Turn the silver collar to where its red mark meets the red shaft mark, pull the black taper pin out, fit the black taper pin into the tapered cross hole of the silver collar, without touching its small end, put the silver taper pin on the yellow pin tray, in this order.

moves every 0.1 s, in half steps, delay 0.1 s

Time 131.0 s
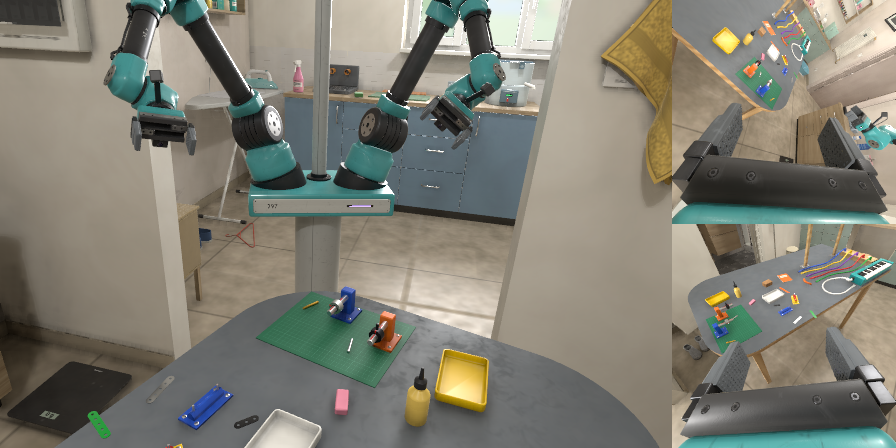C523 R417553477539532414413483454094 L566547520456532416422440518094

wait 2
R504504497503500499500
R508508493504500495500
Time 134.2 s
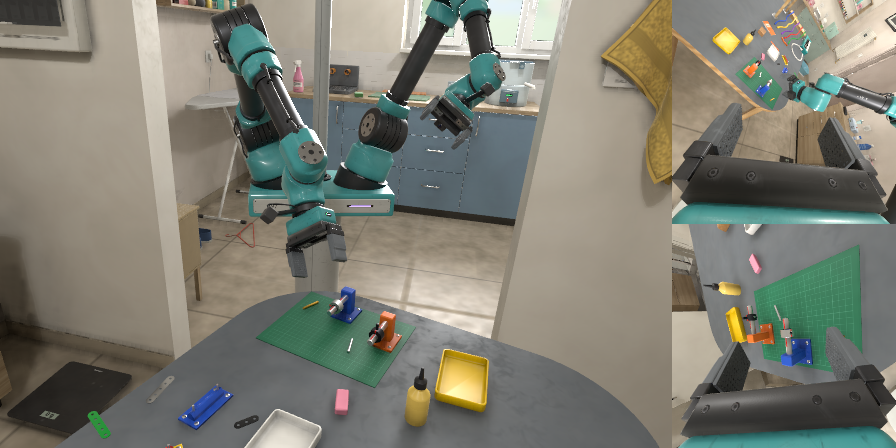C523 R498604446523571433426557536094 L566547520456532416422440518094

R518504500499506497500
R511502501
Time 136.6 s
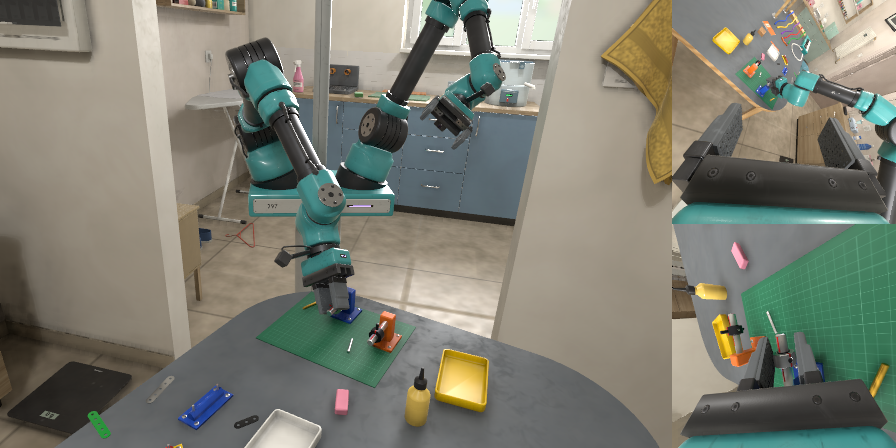C523 R506622436522571433429559539027 L566547520456532416422440518094

R500502500502500501500
R500502500505500507500
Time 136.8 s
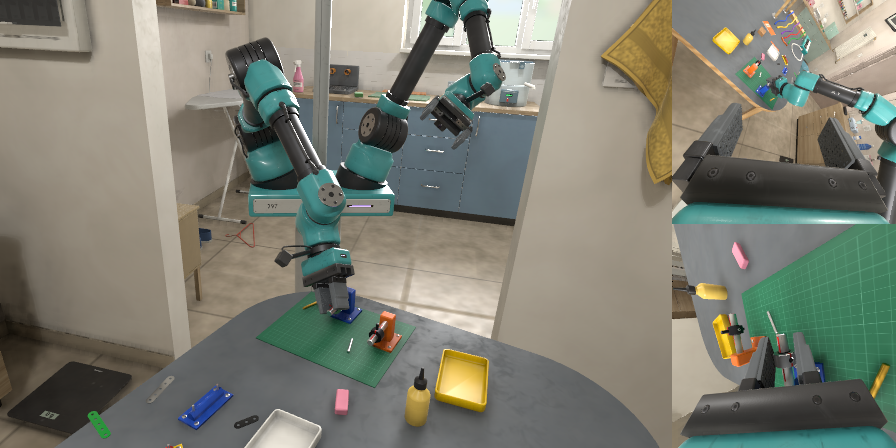C523 R506622436522571433430559539025 L566547520456532416422440518094

R500502500508500515500
R498502499512500521500
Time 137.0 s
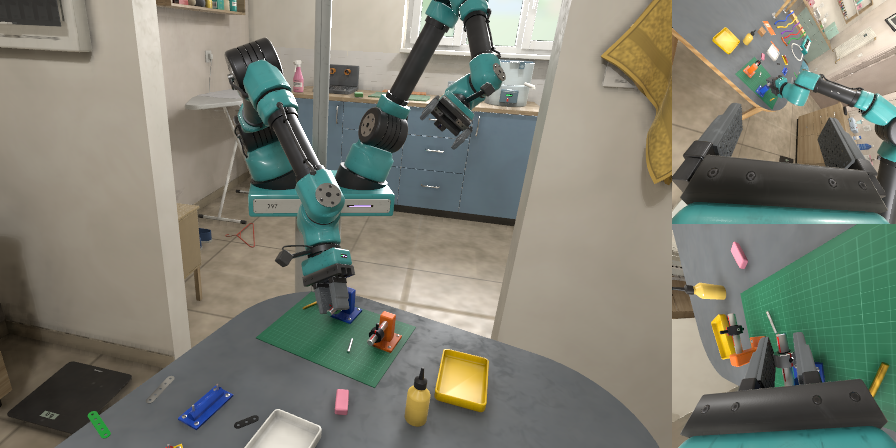C523 R506622436520572434428557540025 L566547520456532416422440518094

R498502499514500527500
R498502499517500530500
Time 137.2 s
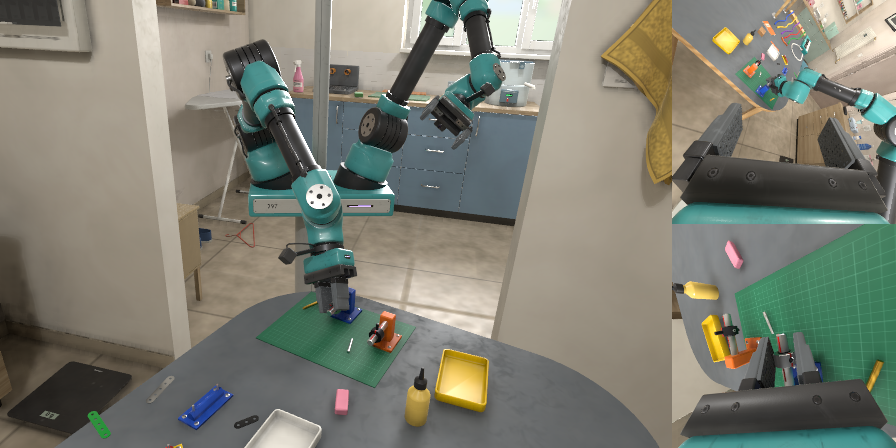C523 R506622436514576437424549542025 L566547520456532416422440518094

R498502499517500530500
R498502499515500529500
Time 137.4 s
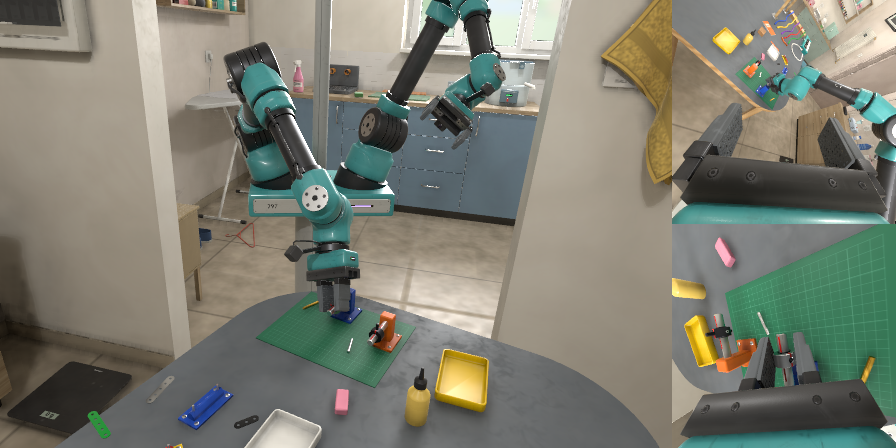C523 R506622436505581442419537545025 L566547520456532416422440518094

R498502499515500529500
R498502499515500529500
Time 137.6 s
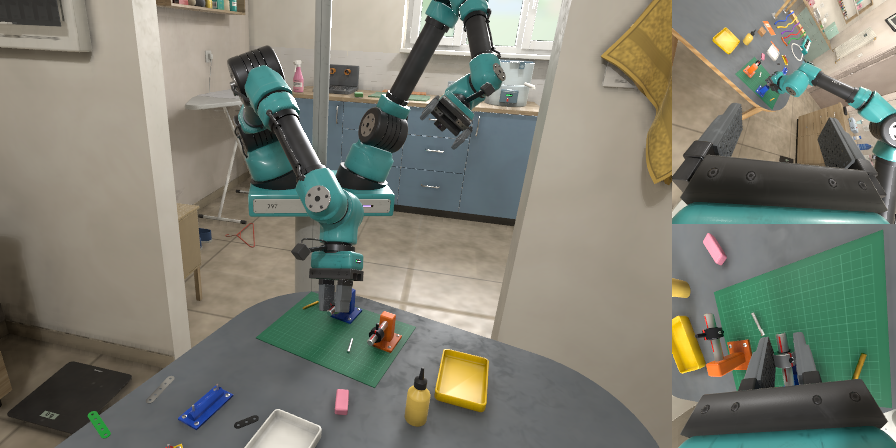C523 R506622436498584446416528547025 L566547520456532416422440518094

R498502499517500530500
R498502499517500530500
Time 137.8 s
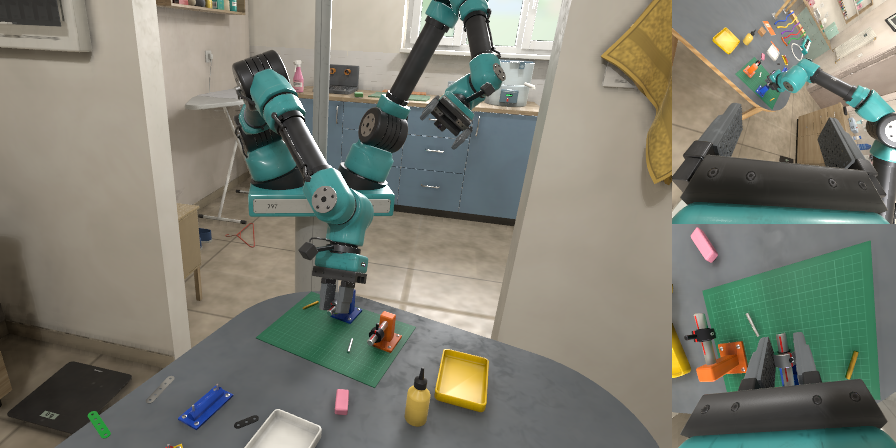C523 R506622436486587453413513548025 L566547520456532416422440518094

R498502499515500529500
R498500499515500529500
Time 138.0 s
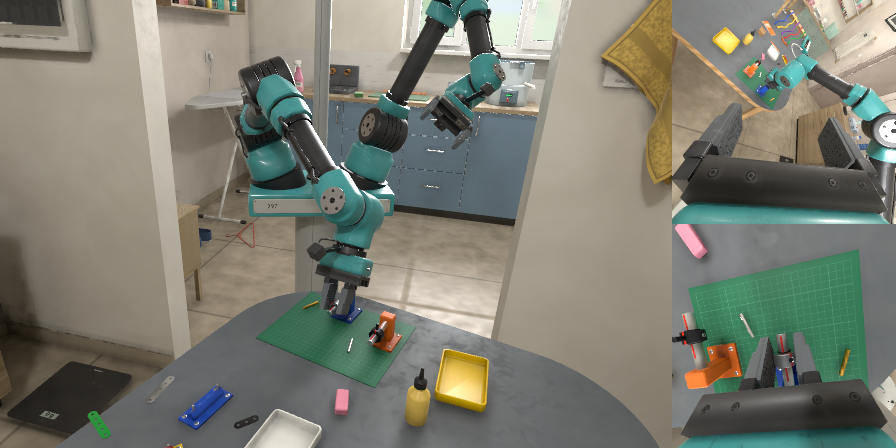C523 R506622436476588459413499549025 L566547520456532416422440518094

R498500499514500531500
R498500499514500531500
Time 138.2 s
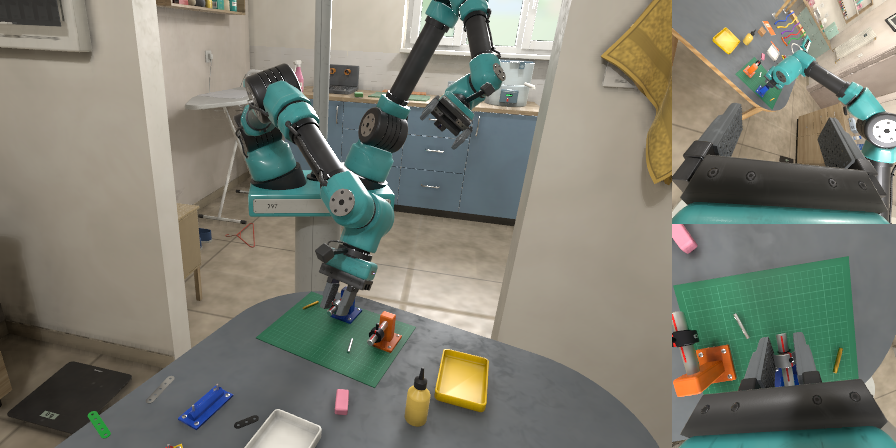C523 R505622436467587464413487548025 L566547520456532416422440518094

R498500499515500529500
R498500499515500529500
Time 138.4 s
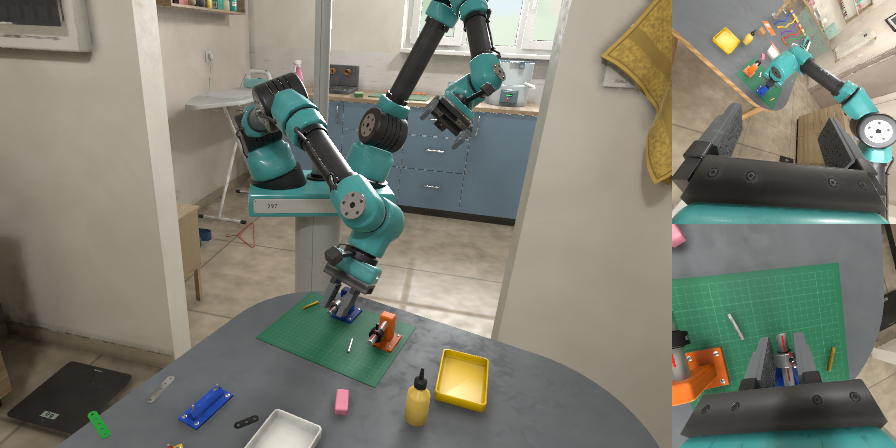C523 R505622436457585469416474547025 L566547520456532416422440518094

R498500499514498531500
R498500499515498529500
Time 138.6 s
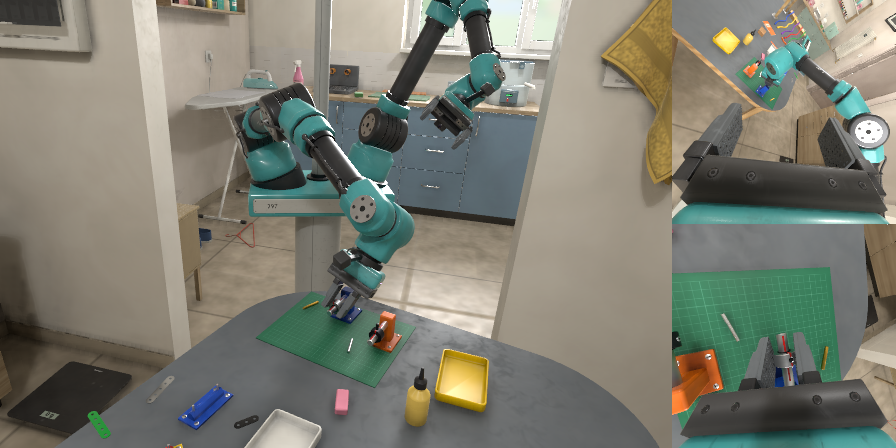C523 R505622436450582474418465545025 L566547520456532416422440518094

R498500499514500527500
R498500499508500520500
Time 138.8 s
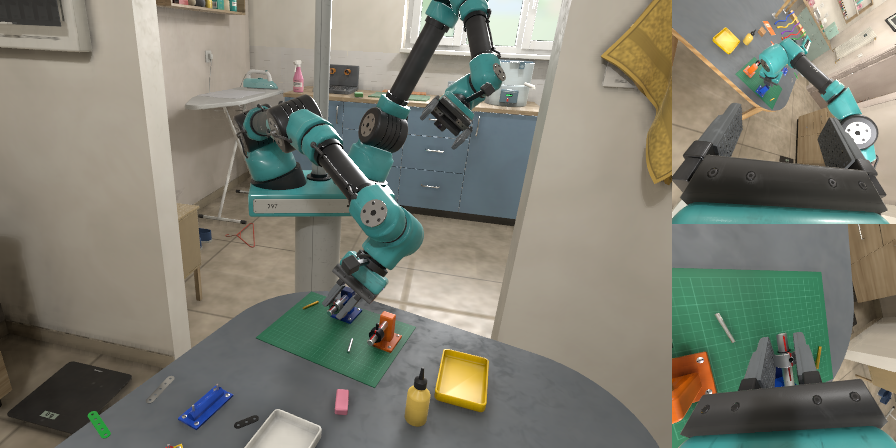C523 R505622437439576479424450542025 L566547520456532416422440518094

R498500499504500511500
hold
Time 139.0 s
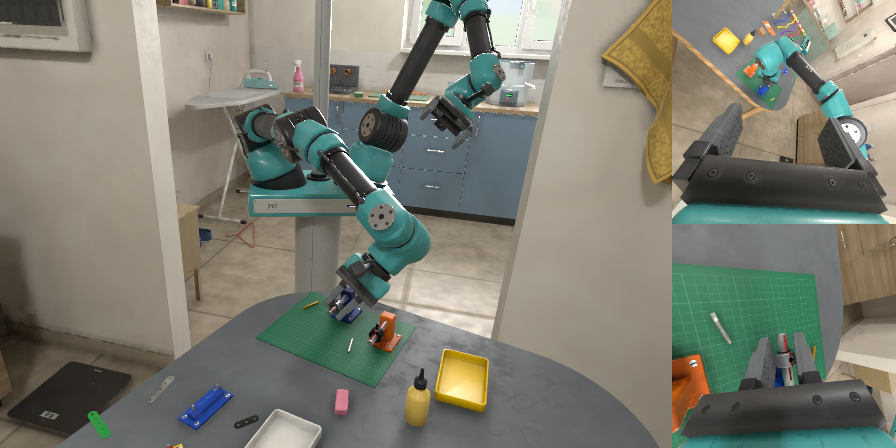C523 R505622437433572483428443539025 L566547520456532416422440518094

hold
R500500500500500500513 L494510484502500496500
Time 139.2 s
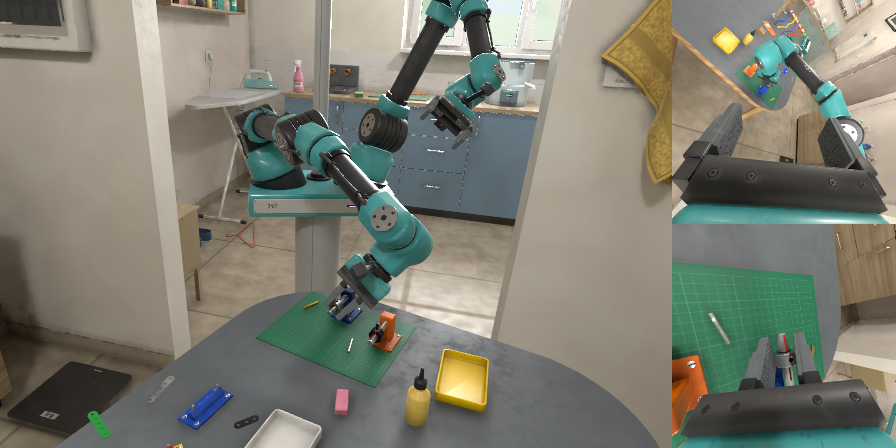C523 R505622437432571483429441539025 L566547520456532416422440518094

R500498500500500500519 L486520464503500493493
R504486500 L478530445508498488500
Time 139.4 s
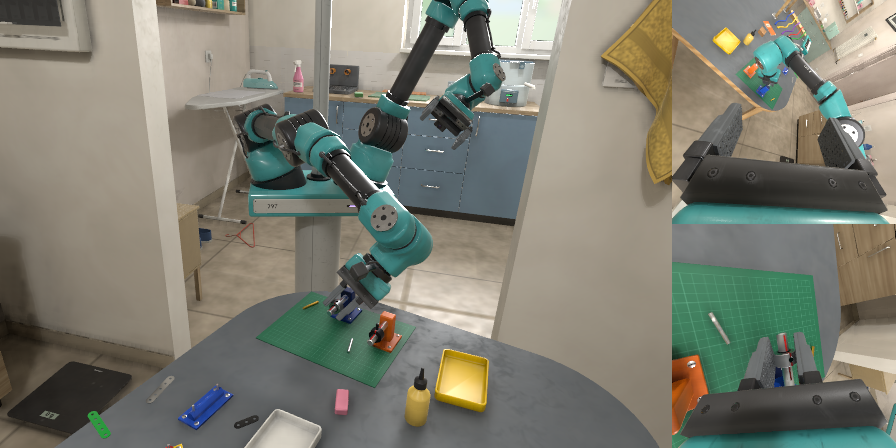C523 R505622437432571483429441539031 L566548519456533416422440517094

R508470502498498499514 L475536432510498485493
R509456504496498498500 L471544422510498483500
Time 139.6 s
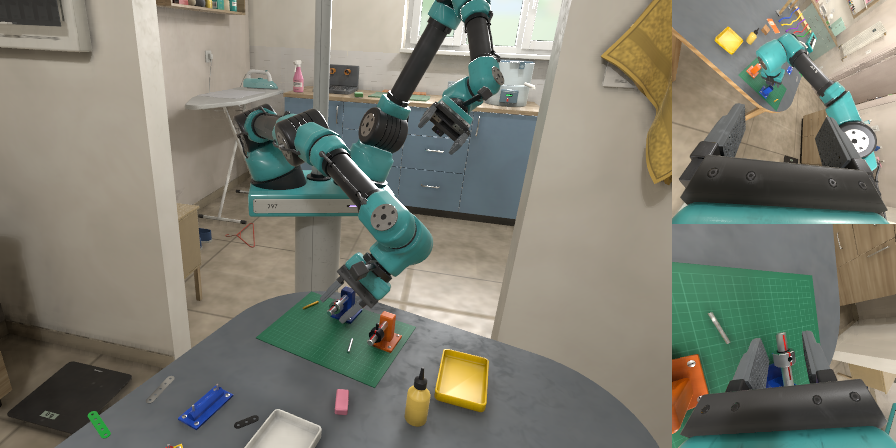C523 R505621437432571483429441539044 L564550515457535417420442516087

R501448507497496496506 L470546419510498483495
R479448512496494494500 L470546419511498481500
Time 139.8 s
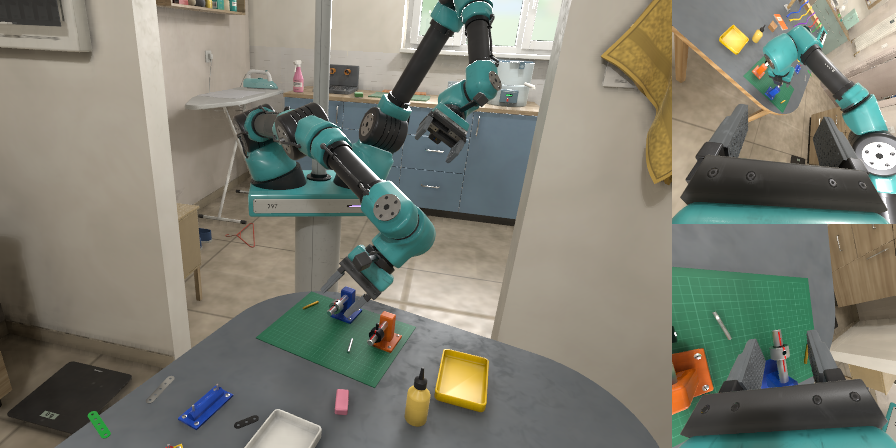C523 R506617437432571482428442539054 L561554507460541418416447514081

R454450518495492493500 L471546417512498479494
R433456524493492492500 L471546417512496479500
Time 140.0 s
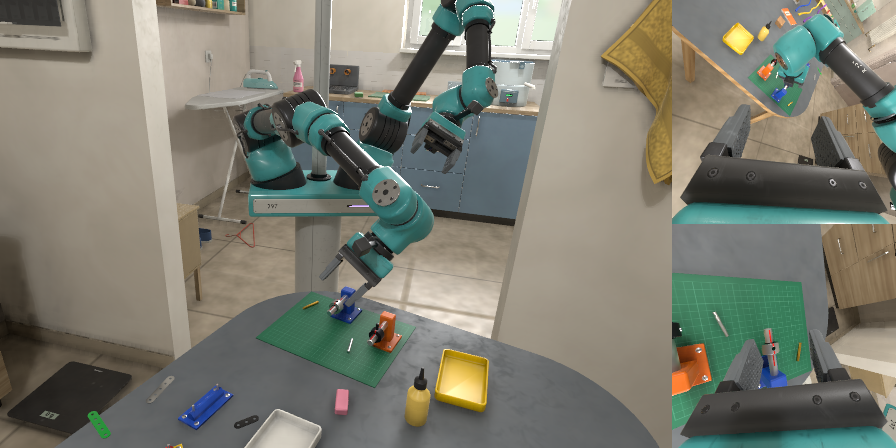C523 R505610439434572479426444538059 L557560495465549420412454510076

R418460527492490489503 L469546416512496479495
R414462527493490488500 L469546416512498479500
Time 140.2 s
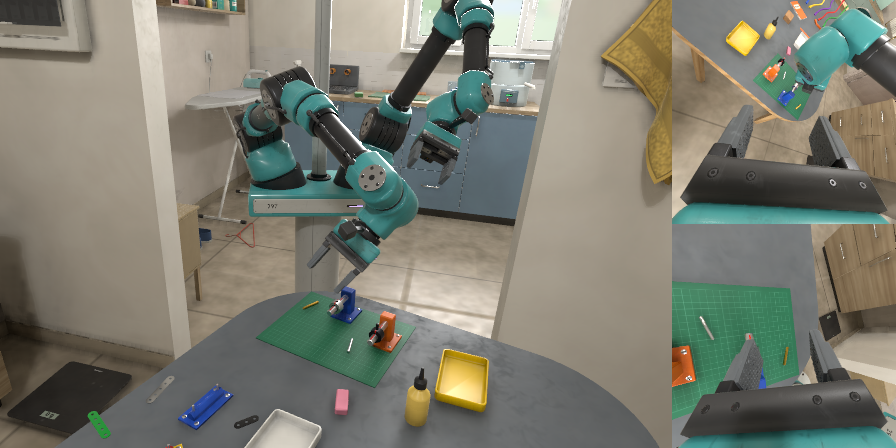C523 R498605441437573475424447537059 L553566486470555422409460507070

R412462527493490488500 L471546417511498481495
R412462527493488488500 L472546416513496482500
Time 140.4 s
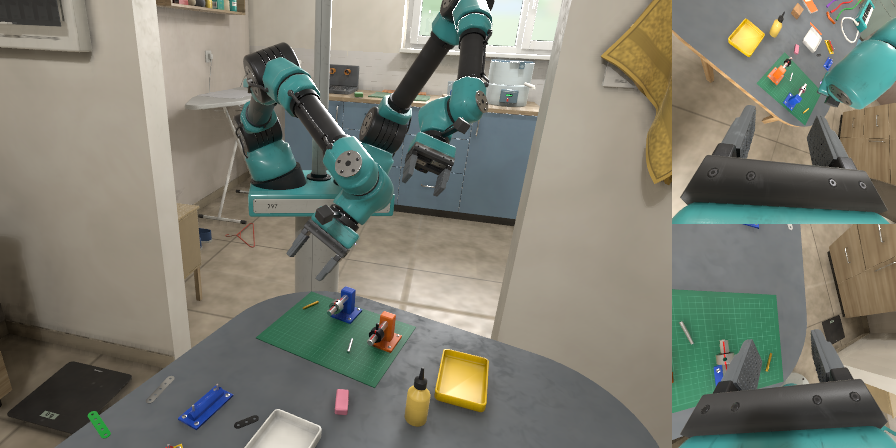C523 R488601444442575470420452535062 L550571477475561424406467505065

R414462527492488489503 L473542418513496482494
R411462528492490489500 L470544415513498482500
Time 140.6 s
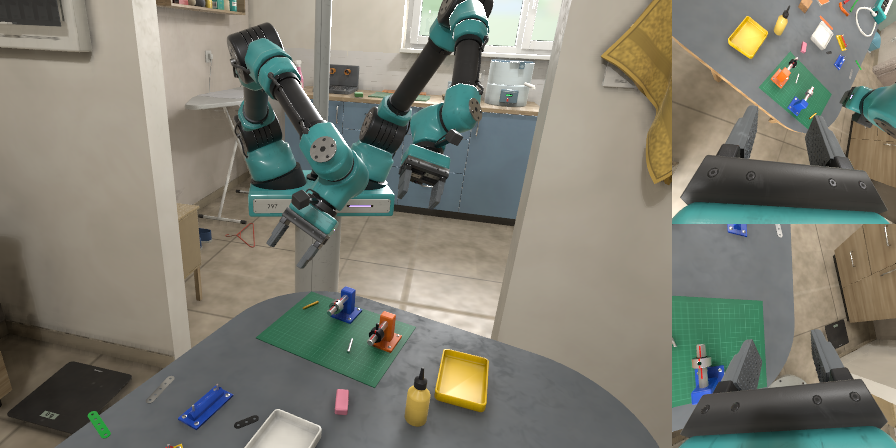C523 R479597447447577465416457533062 L546576469480566427404473502060

R411462528492490489500 L472544416512498484495
R412462527494490490500 L472542416514496485500
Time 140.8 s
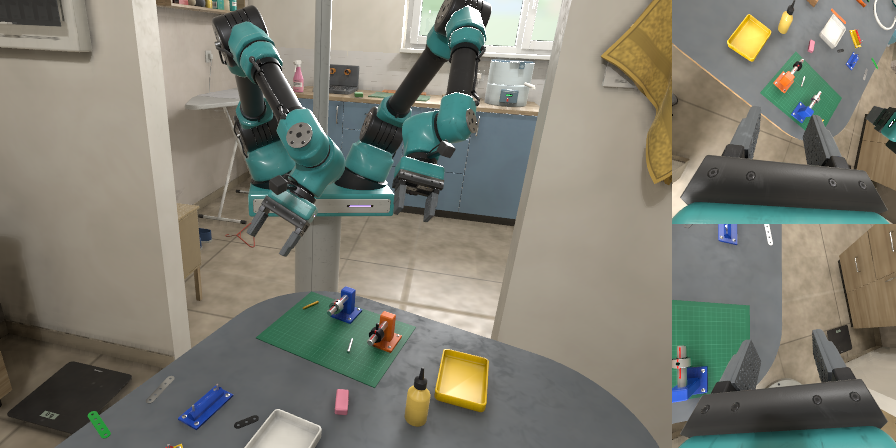C523 R469593450451577460413461531065 L543581459486571431402480500054

R415462526494490488504 L474542416513496486494
R414462527493488488500 L471544417512496488500
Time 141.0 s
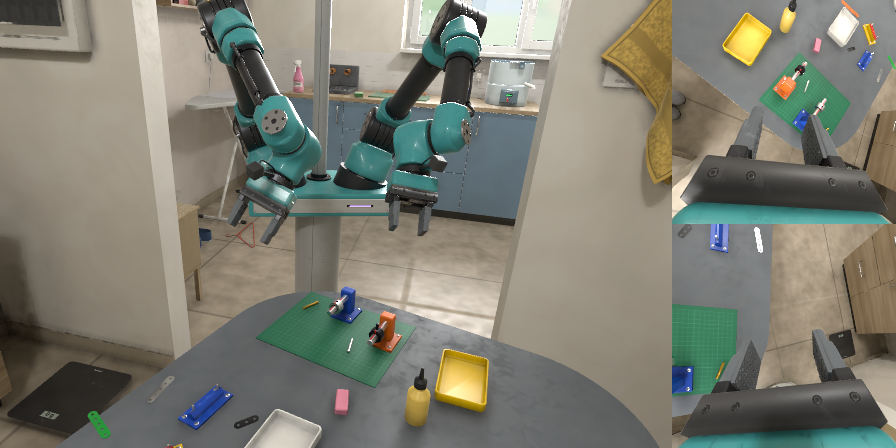C523 R459589454456578456411466528065 L539586450491575434401486498049

R416464526492490489500 L469544416512496488495
R429470524493492492500 L471544417511498490500
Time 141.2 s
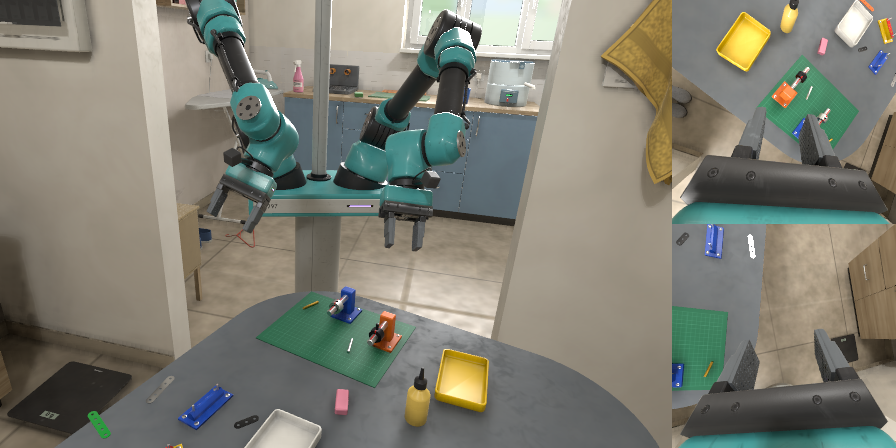C523 R450585457462579451408471525069 L536591441495579438401491496043

R445476518495492493500 L471544417511498492495
R464484511 L470544419508496493500
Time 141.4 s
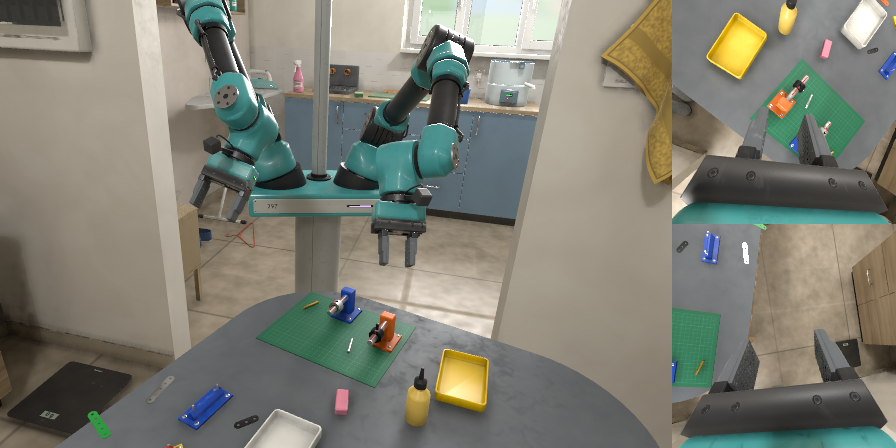C523 R442581459466578448406474523069 L533595432498582442400495495038

R480492504 L472546424507496495497
R493496501500500500500 L480542440508498497500
